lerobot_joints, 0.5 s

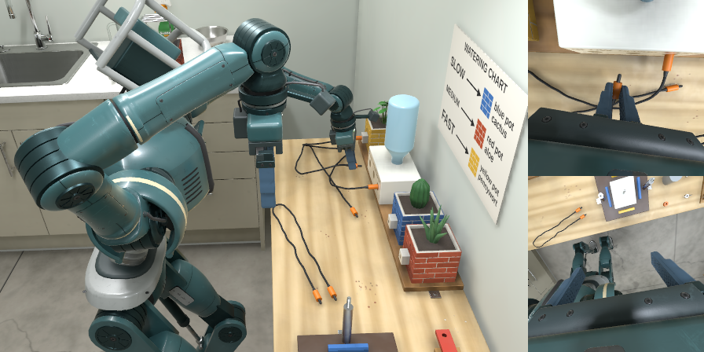R joints 6 140 29 98 -32 106 -151, 296 -293 1300, 0 0 -100, 0 -100 0, 110. L joints 92 57 -98 93 85 -71 26, 532 309 929, 22 -5 -97, -19 -98 1, 12. Torso joints 387. Base. Camera 308 -950 1744, -2 83 -56, 100 0 -4
{"right_j1.pos": 6.0, "right_j2.pos": 140.4, "right_j3.pos": 28.6, "right_j4.pos": 98.3, "right_j5.pos": -31.8, "right_j6.pos": 106.2, "right_j7.pos": -151.4, "right_grip.pos": 100, "left_j1.pos": 91.9, "left_j2.pos": 57.3, "left_j3.pos": -98.1, "left_j4.pos": 93.5, "left_j5.pos": 85.3, "left_j6.pos": -71.5, "left_j7.pos": 26.2, "left_grip.pos": 11, "t1.pos": 387.2, "forward.pos": 0.0, "left.pos": 0.0, "turn_left.pos": 0.0}

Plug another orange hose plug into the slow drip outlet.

{"right_j1.pos": 6.0, "right_j2.pos": 140.4, "right_j3.pos": 28.6, "right_j4.pos": 98.2, "right_j5.pos": -31.8, "right_j6.pos": 106.3, "right_j7.pos": -151.5, "right_grip.pos": 100, "left_j1.pos": 89.8, "left_j2.pos": 55.7, "left_j3.pos": -98.4, "left_j4.pos": 88.3, "left_j5.pos": 83.1, "left_j6.pos": -70.7, "left_j7.pos": 34.3, "left_grip.pos": 0, "t1.pos": 387.1, "forward.pos": 0.0, "left.pos": 0.0, "turn_left.pos": 0.0}
